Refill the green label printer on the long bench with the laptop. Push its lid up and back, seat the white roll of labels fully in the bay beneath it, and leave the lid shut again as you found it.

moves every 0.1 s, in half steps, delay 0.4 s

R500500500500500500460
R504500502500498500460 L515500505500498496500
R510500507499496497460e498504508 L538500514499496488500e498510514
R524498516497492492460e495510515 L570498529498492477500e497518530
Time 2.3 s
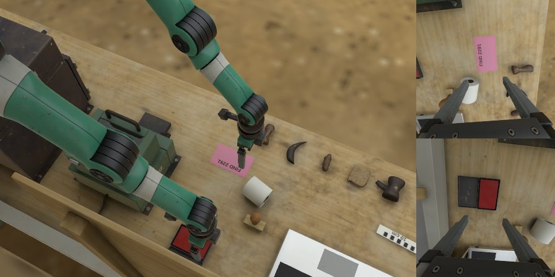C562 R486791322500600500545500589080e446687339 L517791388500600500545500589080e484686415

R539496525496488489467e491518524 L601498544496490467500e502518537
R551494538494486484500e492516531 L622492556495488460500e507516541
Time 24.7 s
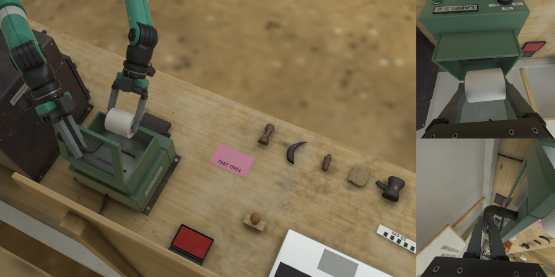C562 R414733360537567436540551576012e362687453 L427761395469565431591500459070e437705495

hold
hold
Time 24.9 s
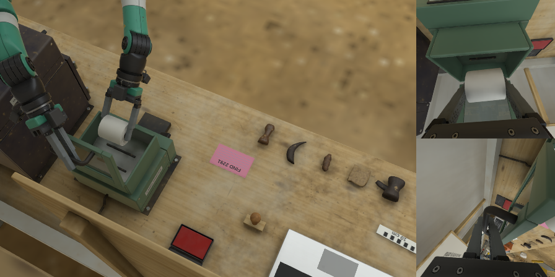C562 R410734353539569439541547579012e362681446 L423762390468567433590500456070e438705490

hold
hold
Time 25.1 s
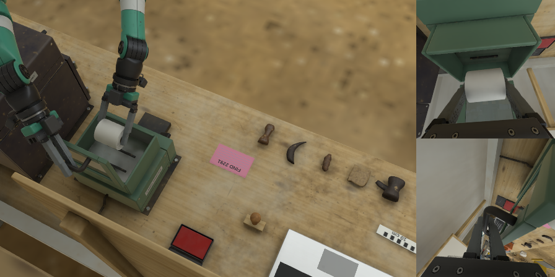C562 R409735351540570440541545579012e362677442 L421763388467568434589500455070e438705487

hold
hold
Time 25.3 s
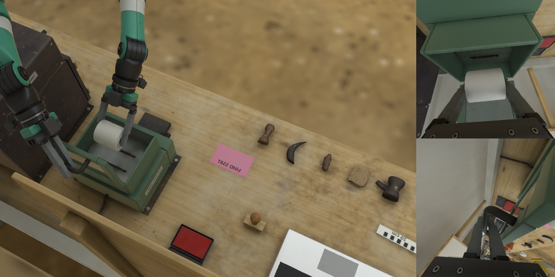C562 R409735350540570440541545579012e362676442 L421763388467568434589500455070e438705487

L499500497
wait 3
L496514494503500499500
L494530490504502497500
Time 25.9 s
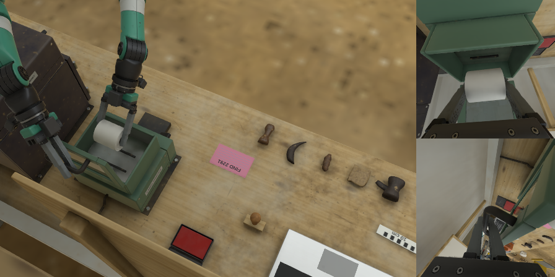C562 R409735350540570440541545579012e362676441 L421763388467568434589500455070e438705487

L489556481506502496500
L484574477508502497500
L485580475508500497500
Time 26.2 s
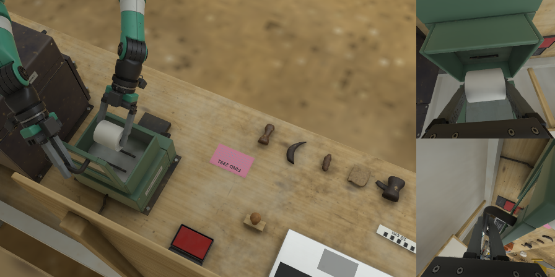C562 R409735350540570440541545579012e362676441 L421763388467568434589500455070e438705487

L487574481
L492560489504500497500
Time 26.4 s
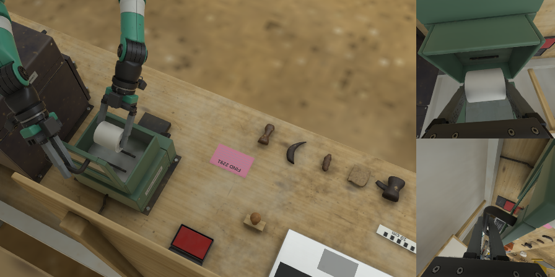C562 R409735350540570440541545579012e362676441 L421765387467569435589500455070e438705485

L495544496
L498528499
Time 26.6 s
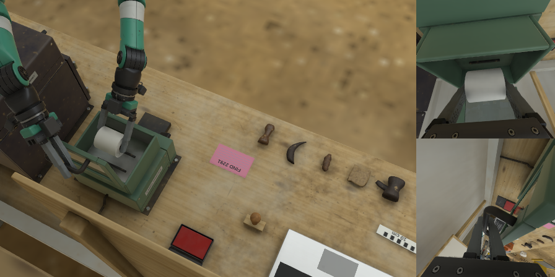C562 R409735350539570440541545579012e362676441 L420771385467570437589500454070e438705481

L500518500
hold
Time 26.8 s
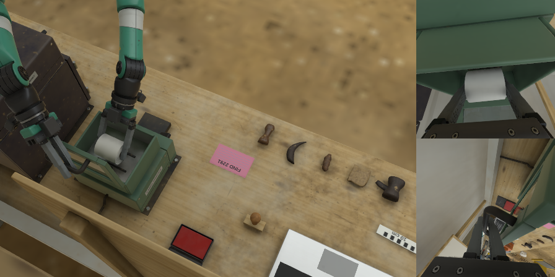C562 R409735350539570440541545579012e362676441 L418778383468571438589500454070e438704475

hold
hold
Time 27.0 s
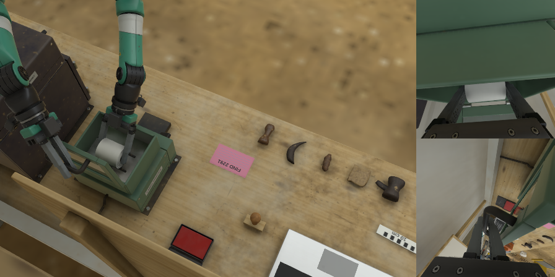C562 R409735350539570440541545579012e362676441 L418782383468572439589500454070e438704472

hold
L498498499500500500500
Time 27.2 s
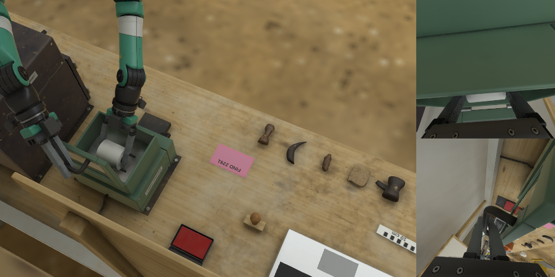C562 R409735350539570440541545579012e362676441 L418783383468572439589500454070e438704471

hold
hold
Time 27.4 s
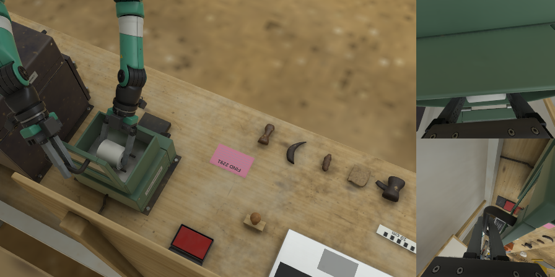C562 R409735350539570440541545579012e362676441 L418783383467572438589500454070e438704471

hold
L498500499500500500510
hold
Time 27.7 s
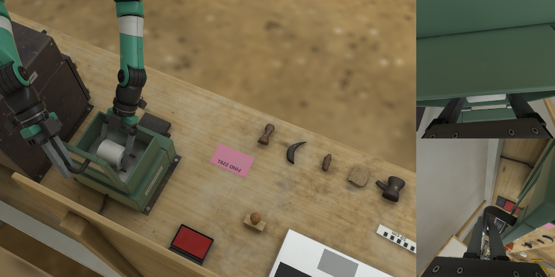C562 R409735350539570440541545579012e362676441 L418783383468572438589500454070e438704471

hold
hold
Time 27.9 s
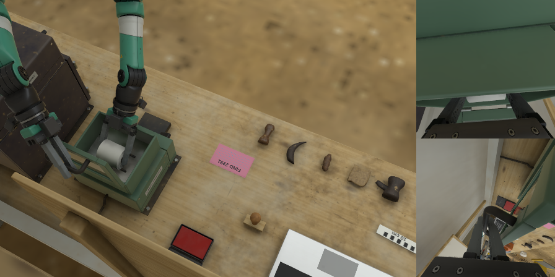C562 R409735350539570440541545579012e362676441 L418783383468572438589500454070e438704471

R501494503 L498496499
R506490514496500503500 L500486500
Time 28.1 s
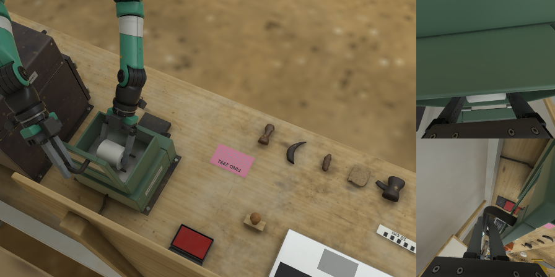C562 R409735350539570440541545579012e362676441 L418783383468572438589500454071e438704471

R518486533492500503500 L501466503
R531482561488500506500 L506436510497498501500
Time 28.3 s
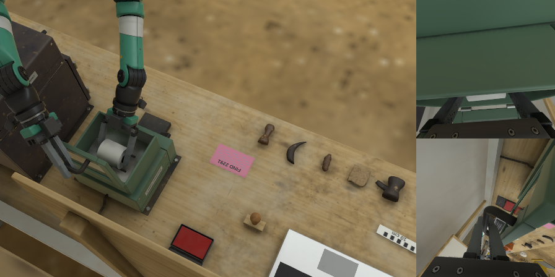C562 R409735350539570440541545579012e362676441 L418783383468572438589500454080e438704471

R544482583485498508500 L514412522495498502500
R552492600483498507500 L525398536491496505500
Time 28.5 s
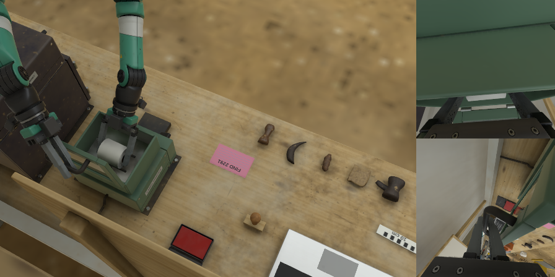C562 R409735350539570440541545579012e362676442 L418783383468572438589500454080e438704471

R556504605482498509500 L539404552488494506500
R556520605482498509500 L557422567486490506500
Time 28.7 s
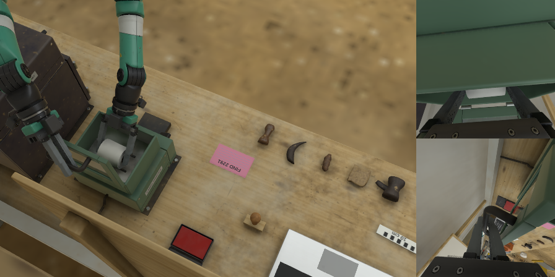C562 R410734352538569439541547578012e362679444 L418781383468572439589500454080e438704472

R554536604482498509500 L574444582486486506500
R553550598482498509500 L589460587486480506500
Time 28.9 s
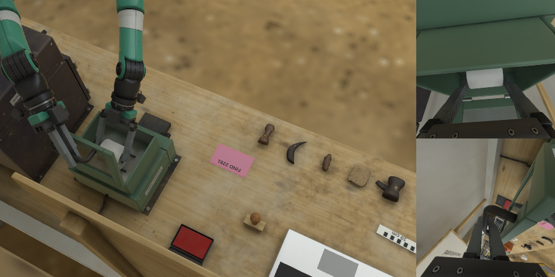C562 R413733358537567436540551576012e362686452 L419775384468571438589500454080e438705478

R551564593485498508500 L599470585487472505500
R547576587 L608478581490466502500
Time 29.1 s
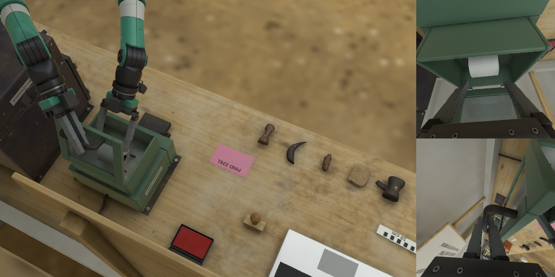C562 R417732366535564432538556573012e363691460 L422767388468569435590500455080e438705486

R541582575496498505500 L614482577493460501500
R534582563499498502500 L619486575494458499500
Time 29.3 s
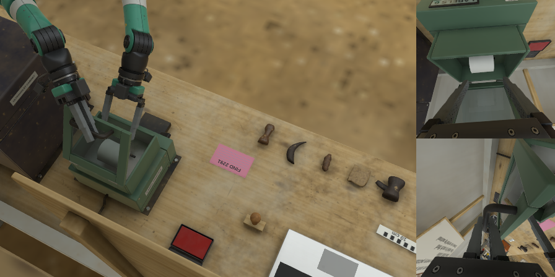C562 R421734374533562429537561570012e363695467 L427761394469566432591500458080e437705494

R528574549 L621486576494456499500
R521562535 L621486576494456499500
